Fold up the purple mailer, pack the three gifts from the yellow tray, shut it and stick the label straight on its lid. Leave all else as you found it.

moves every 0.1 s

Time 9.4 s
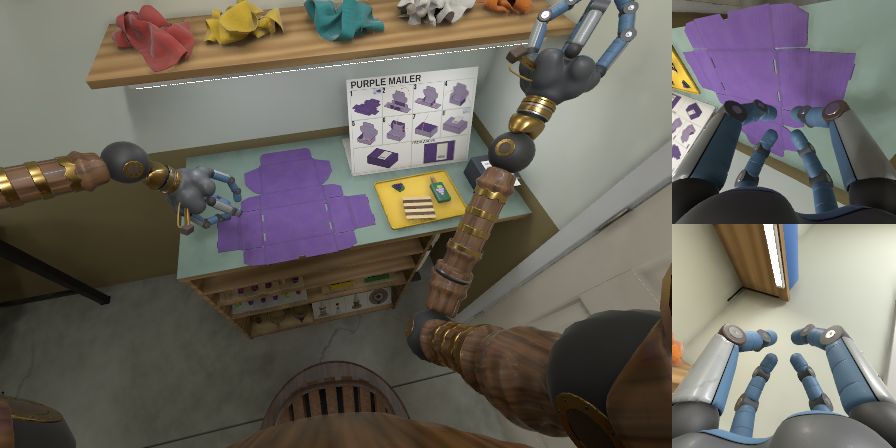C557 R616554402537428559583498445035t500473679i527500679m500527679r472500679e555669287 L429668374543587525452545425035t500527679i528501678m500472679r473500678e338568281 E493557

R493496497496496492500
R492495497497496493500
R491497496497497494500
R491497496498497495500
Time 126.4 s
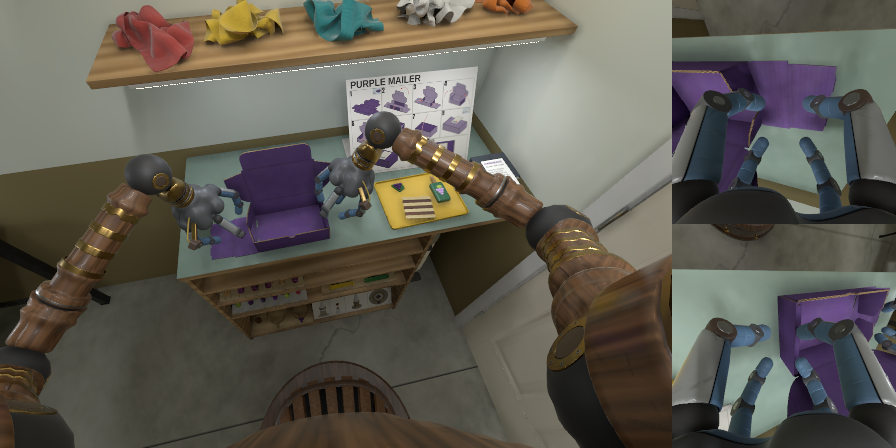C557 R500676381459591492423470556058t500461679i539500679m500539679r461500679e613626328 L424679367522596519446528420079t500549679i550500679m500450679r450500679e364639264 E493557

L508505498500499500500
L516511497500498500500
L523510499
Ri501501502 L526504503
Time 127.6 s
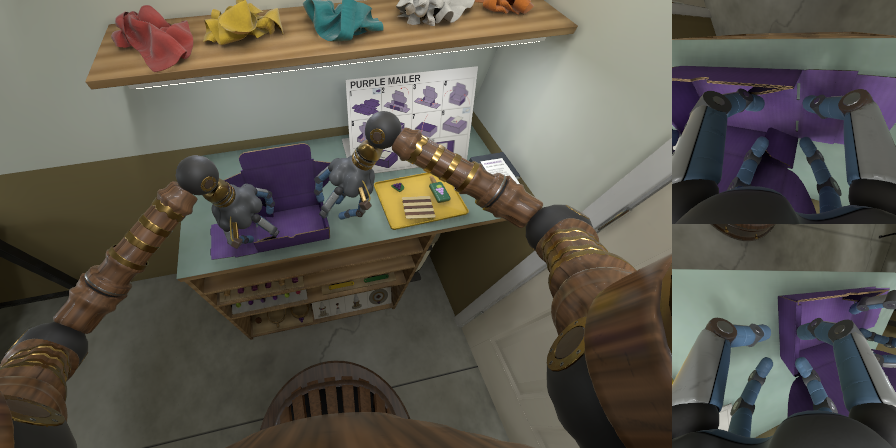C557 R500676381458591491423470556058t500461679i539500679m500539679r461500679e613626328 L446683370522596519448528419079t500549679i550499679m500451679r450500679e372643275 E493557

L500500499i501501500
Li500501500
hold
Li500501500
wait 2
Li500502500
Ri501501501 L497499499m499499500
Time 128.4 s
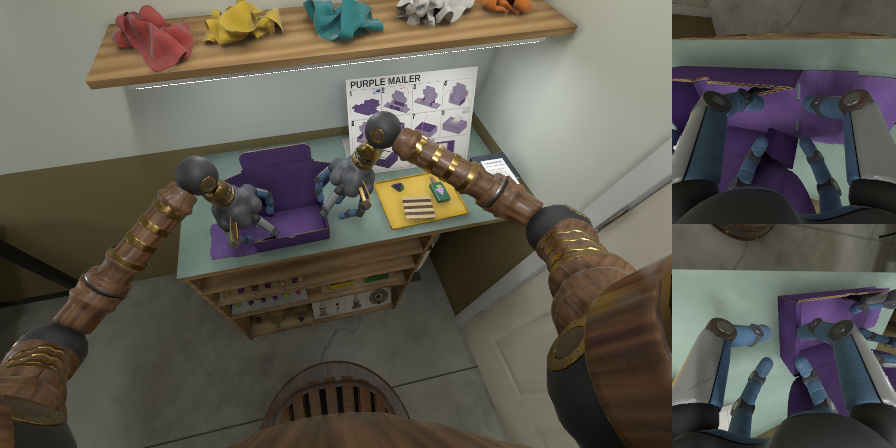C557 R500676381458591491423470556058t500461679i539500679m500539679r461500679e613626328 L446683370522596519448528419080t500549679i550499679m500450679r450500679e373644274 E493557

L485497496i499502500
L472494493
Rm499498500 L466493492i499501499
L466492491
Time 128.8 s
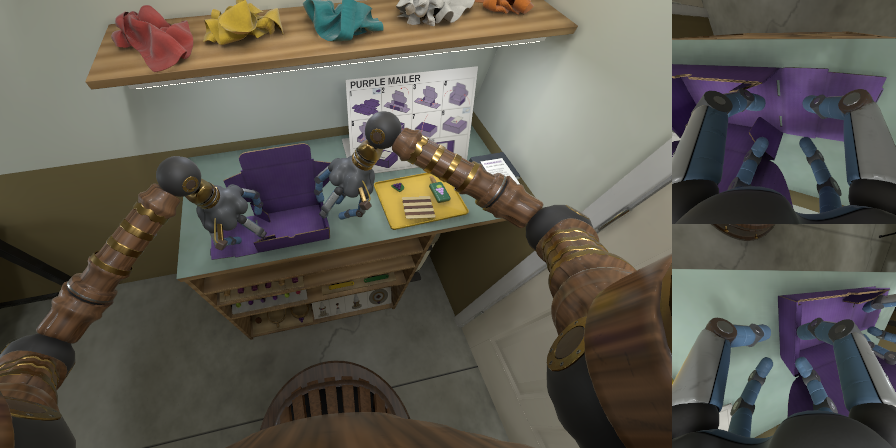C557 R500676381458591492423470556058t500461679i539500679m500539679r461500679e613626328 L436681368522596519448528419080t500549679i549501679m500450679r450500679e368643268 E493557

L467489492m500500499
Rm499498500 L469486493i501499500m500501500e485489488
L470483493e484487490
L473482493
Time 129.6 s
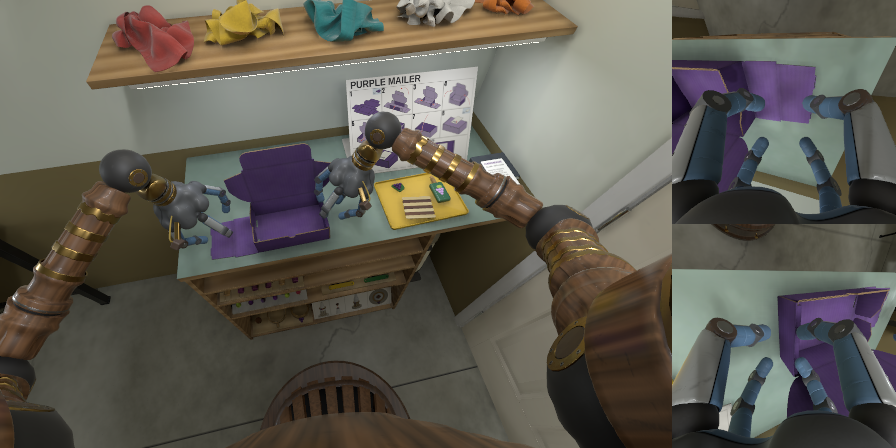C557 R500676381459591492423470556058t500461679i539500679m500539679r461500679e614627328 L417673364522596519448528419080t500549679i550500678m500450679r450500679e360637260 E493557

hold
hold
L501500499
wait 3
R499508497500499498500 L487503496503501489500t500495500i496500501m500506500r506500500
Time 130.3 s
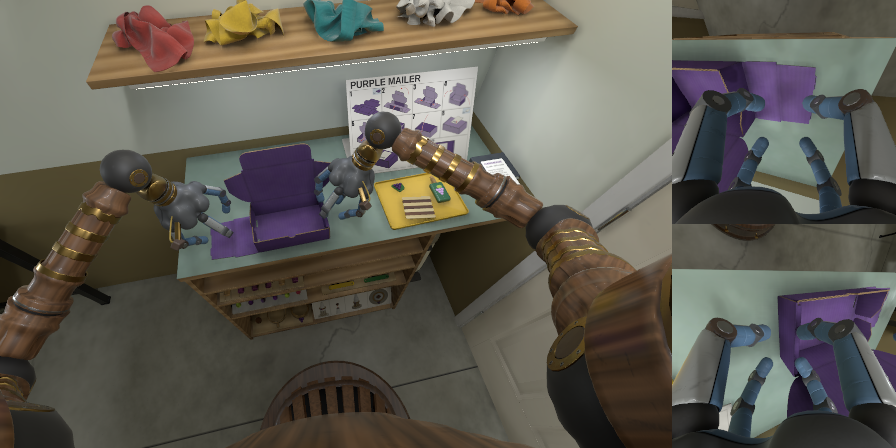C557 R500676381459591492423470556058t500461679i539500679m500539679r461500679e614627328 L418673364522596519448528419080t500549679i550500678m500450679r450500679e360637260 E493557

R500508496500498498500 L473507492506503479500t500489500i490500501m500512500r511500500
R502509497499498503500m499497500 L466508489508504475500t500488500i488500500m500513500r512500500
R505511498498499509500 L466508489508504473500t500495500i494500499m500504499r505500499
R509512499497500512500 L466509489507504473500t500490496i485500494m500515494r515500494
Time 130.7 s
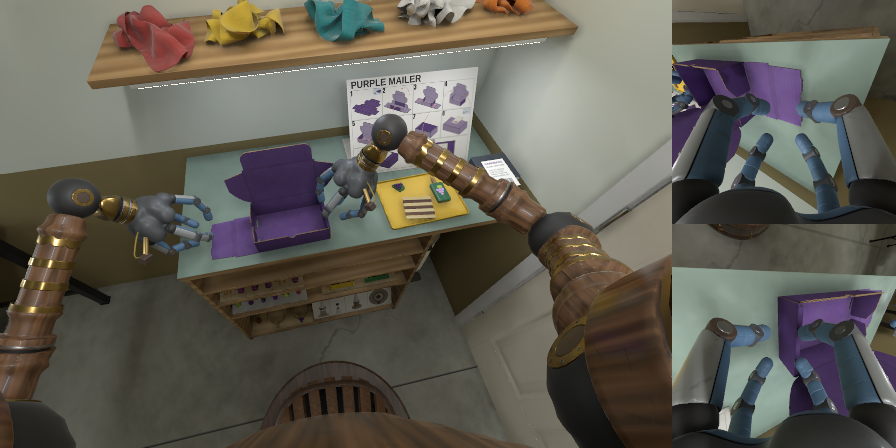C557 R501677381452587490424464555060t500461679i539503679m500541680r461500679e616630324 L406676360555580526458553426057t500538679i540500679m500462679r461500679e367646241 E493557

R510512500496500512500m500495499 L468509490507504474500t500497500i496500500m500504500r503500500
R510511501496500512500i500496500m499493498 L479506494505503483500t500494498i491500497m500509497r508500497
R510511500496500512500i499495500m498492497e501516480 L492502497502501493500t500504502i505500503m500495503r495500503
R507509499498500508500i498494500m496491497e500510488 Lt500499500i498500500m500503500r502500500
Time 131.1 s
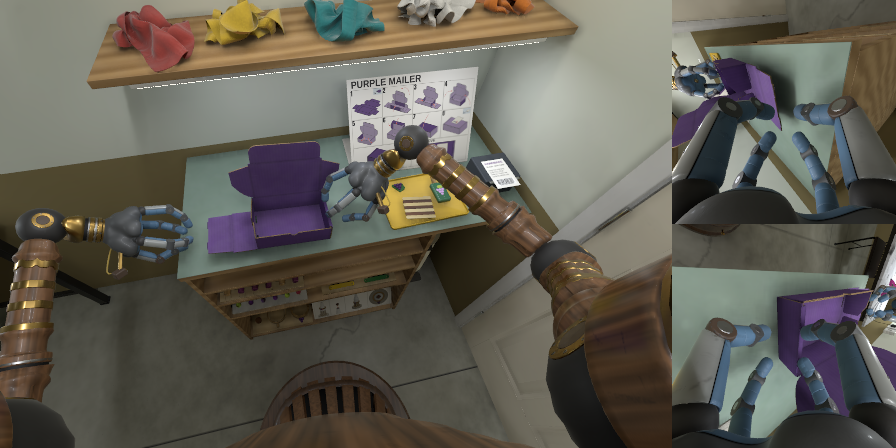C557 R505679382435575486433453557062t500461679i541505680m502543680r461500679e618638313 L397678357575560528471568432044t500533677i532500676m500469677r468500676e371649237 E493557

Ri497493500m496490497 L502499499500500501500t500490496i486500494m500515494r514500494
Rm496491498 L501499500t500501500i500500501m501500500r499500500
R500505498i497492499 Lt500504502i505500503m500493503r495500503
Ri497491499m496491497
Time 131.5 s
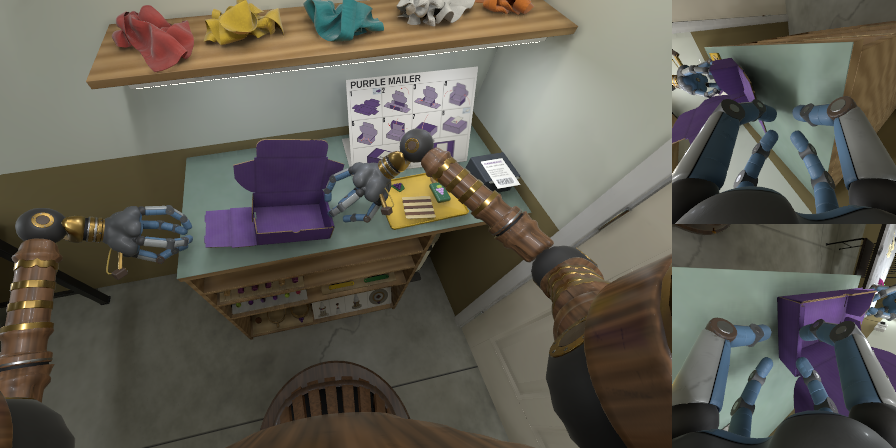C557 R505679382432572486435451558059t500461679i540503680m501540679r461500679e618639311 L397678358574560528471567432042t500533677i530500677m500471677r469500677e370649238 E493557

R500506498500499499500i497491499 Lm500494502
Ri497491499 Lm500498500
hold
Ri498492500m498494499
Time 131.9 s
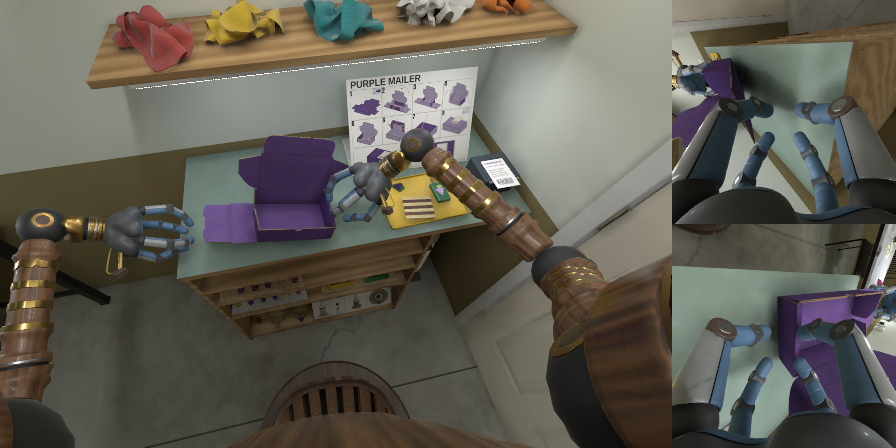C557 R505679382432572485435450558056t500461679i538500678m499537677r461500679e618639311 L397678358574561528471567432050t500535679i534500679m500465679r466500679e370649238 E493557

hold
Rm499496500
Rm500496500
Ri499493501m500497500
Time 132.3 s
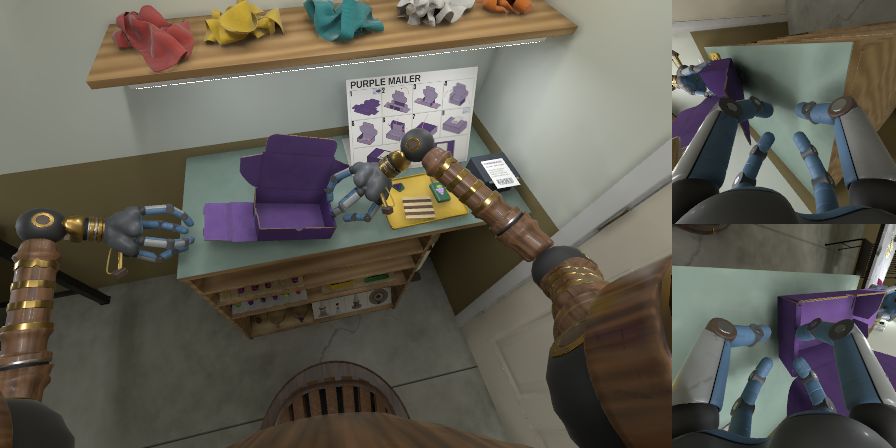C557 R505679382432572486435450558055t500461679i538500678m498536678r461500679e618639311 L397678358574561528471567432050t500535679i534500679m500465679r466500679e370649238 E493557

Rm500498501 L509502501
Rm501498501 L525507504500500501500e507505503
Ri499493501m501499501 L536508507499499504500
L540505508498499508500
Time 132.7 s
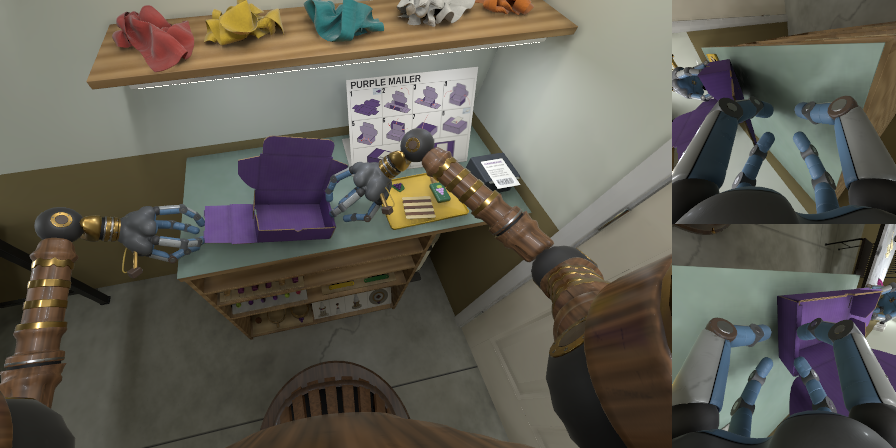C557 R505679382432572486435450558056t500461679i539500679m500537679r461500679e618639311 L406681360573563528470566431050t500535679i534500679m500465679r466500679e373652238 E493557

R498506496500499496500m500499500 L531502506498499508500
R495504497502499491500i496492499 L516501502499500505500m503498501
R498494498503500490500t500505500i489496498m497491499r506500500 L503500499500500502500m503498501
R501479498502500493500t500510500i484498498m497486499r511500500 L498500499m503498501
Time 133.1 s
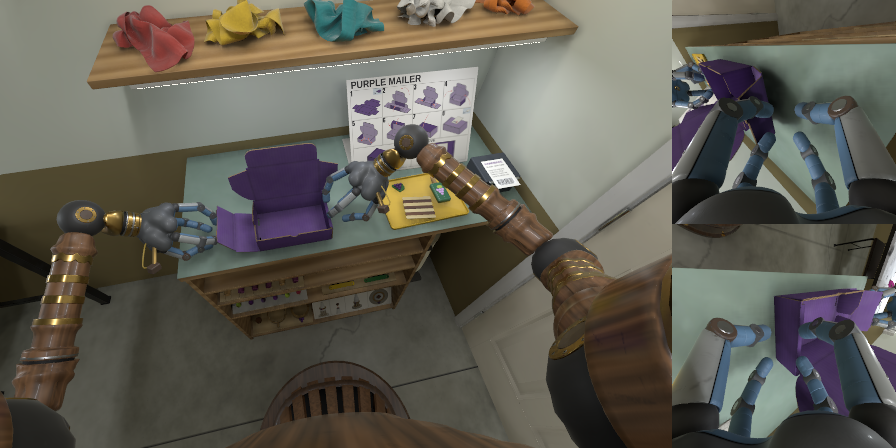C557 R504678381438577486431455557055t500462679i540499680m501536679r462500679e618636315 L413681361567568528466562430049t500535679i534500679m499466678r466500679e375653239 E493557

R495470499505500494500t500511501i485501499m499487500r512500500 L499499499m503498501
R480472497510501493500t500512501i487502500m499488500r510500500e498481522
R467480494514502491500t500512500i487501500m500488500r498500499 L500499498m500499500
R461486494516502489500t500507499i493500499m500494499 Lm499500500
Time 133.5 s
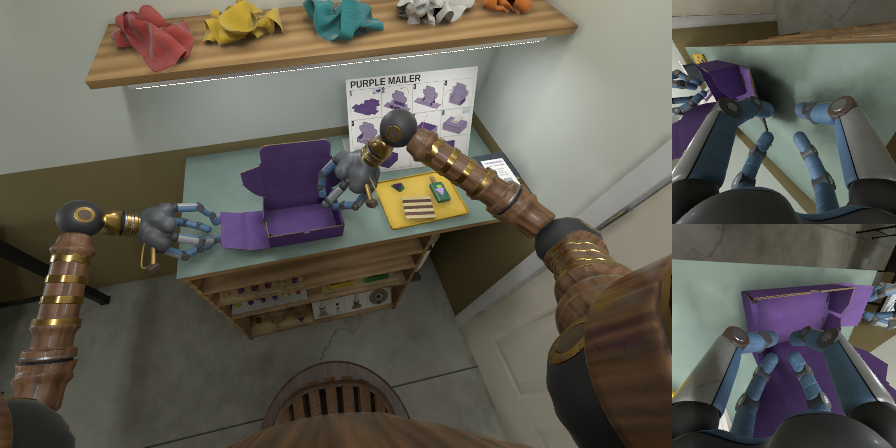C557 R496667381447585498427456553024t500477680i522500680m500521680r473500679e617628323 L412681361567568528465562430051t500535679i534500679m501464679r466500679e374652239 E493557

R459489494516502489500t500507499i494500499m500494499 Lm499501500
R459491494516502490500t500504498i494500497m500494497r509500498
R464499494514502491500t500512494i482500490m500482490r524500491
R472513495511502493500t500501500i499500500m500500501r503500500e471498517
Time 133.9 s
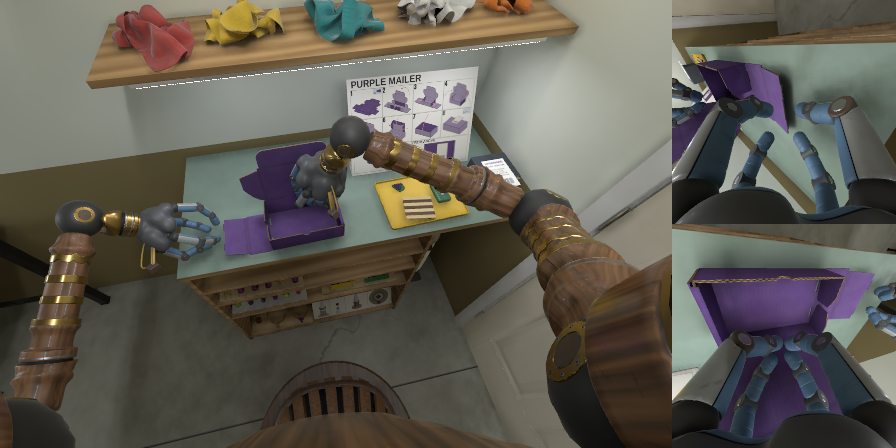C557 R480664380462590519422457545006t500486677i512500676m500512676r478500676e604623336 L413681361567568528466562430050t500535679i534500679m501465679r466500679e375652239 E493557

R483527496508502496500t500498502m500504503r500500502e481505505
R494536498r501500504
R500535499501500500500t500505497i492500496m501492495r507500497
R502529498t500515491i478500486m500478486r520500488
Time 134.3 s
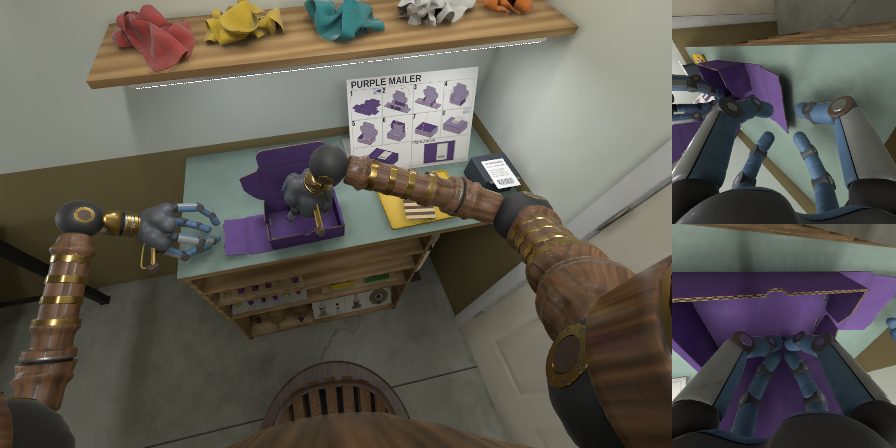C557 R475678379466590526420458543008t500485678i513500678m500513678r482500678e599627335 L413681361567568528465562430050t500535679i534500679m501465679r466500679e375652239 E493557

R502523499t500499501i502500501m500502501r501500501
R501521499r496500505
R502521499r497501505
R502521499r501501501
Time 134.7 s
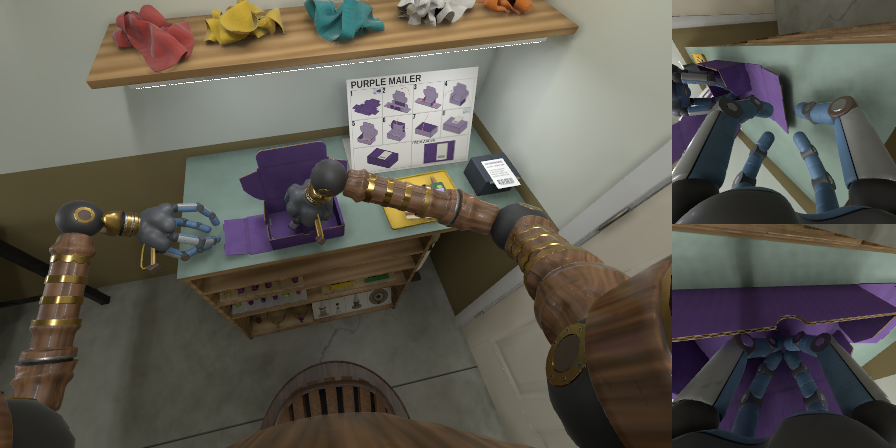C557 R475688379466590526420458543009t500485678i514500678m500514678r482500679e599632332 L413681361567568528466563430050t500535679i534500679m501465679r466500679e375652239 E493557

R501515499e500504497
R501511499t500494504
Rt500491505i502498502r501498500
Rt500489506i503496502
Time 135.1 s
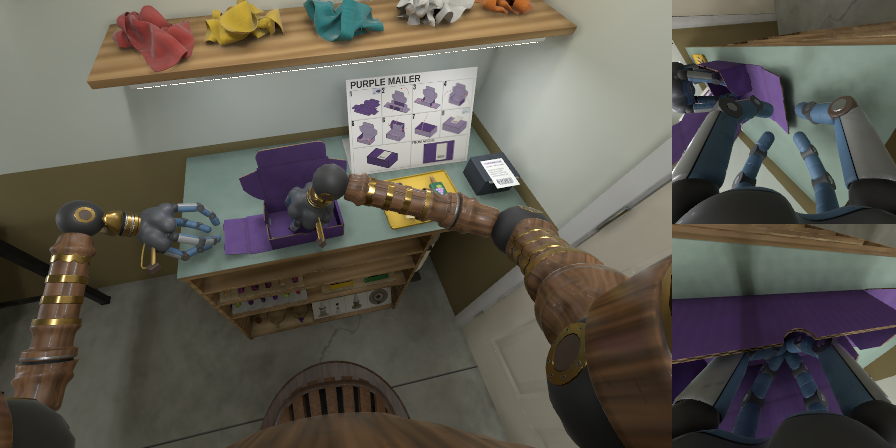C557 R475689380465590526421457543004t500492675i514503677m500515679r484502678e599632332 L412681361567568528466563430050t500535679i534500679m501465679r466500679e374652240 E493557

Rt500487507i504496503r501496501
R500500500t500479507i511495503m500507500r494496500 L500499499500500497500t500494500i494500500m499506500r506500500
R500484500t500471507i518495503m500512500r487496500 L498500499499500492500t500489500i488500500m499512500r511500500
R502469500t500465505i525496501m500517500r481499499 L496500498499499488500t500496500i497500499m500503499r502500499
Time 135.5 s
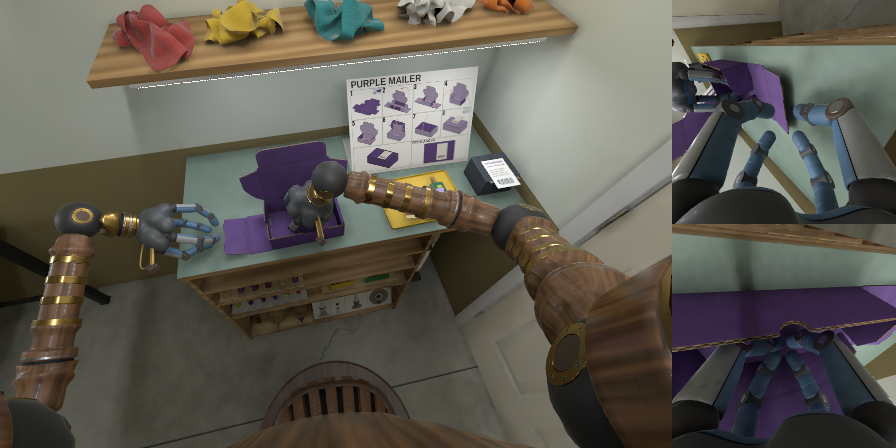C557 R475686380466590526421457543024t500477679i522498679m500520678r480499678e599631333 L412681361571565527469564429040t500530679i530500680m500470680r470500679e375653239 E493557

R506461500t500467500i518501499m500518500r481501500e505483511 L497499497499499487500t500492496i487500494m500513494r513500494
R511459500500499500500t500492498i510502499m500514501e508480511 L498499497499500487500t500498500i497500500m500503500r503500500
R514461501t500505498m500508501r494501501e510481509 L498500497499500487500t500497501
R520470503496499501500t500511499 L497500498499499487500t500499502i501500503m500499503r499500503
